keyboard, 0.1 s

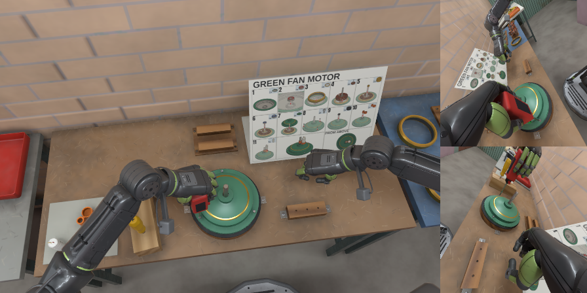R 263 883 346, 0 100 -1, -97 0 23, 7, tips 18 31 106, 18 63 108, 7 43 74, -9 40 66, -21 39 60. L -58 800 262, -1 100 0, -93 -1 -36, 35, tips 15 -22 124, 24 -71 126, 4 -73 126, -12 -88 122, -28 -87 109. Base. Camera 1799, 0 89 46, 100 0 0

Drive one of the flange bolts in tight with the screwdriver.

L> f3 x15
